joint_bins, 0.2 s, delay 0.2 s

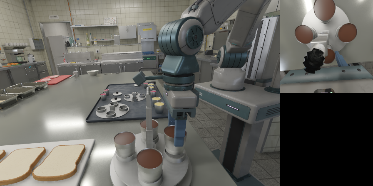R joints -52 44 -36 90 30 55 26, 558 272 956, 1 1 -100, -32 -95 -1, 57. Torso joints 545. Camera 728 522 1170, -29 -90 -33, -95 32 -5

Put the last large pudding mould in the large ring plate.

129 130 129 129 129 126 127 109 128
